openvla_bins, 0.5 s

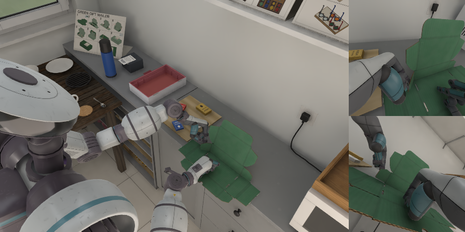R 188 253 1386, 59 26 77, 61 -77 -21, 0, tips 30 54 100, 26 60 154, 8 54 93. L 150 140 1466, 24 96 15, -80 29 -52, 0, tips 29 -54 100, 26 -61 154, 8 -54 93. Base. Camera 1958, -1 -72 -69

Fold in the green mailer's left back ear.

128 128 128 128 128 128 0 128 128 128 128 128 128 128 128 128 135 154 106 157 127 83 0 128 128 128 128 129 128 128 128 128 128 128 128
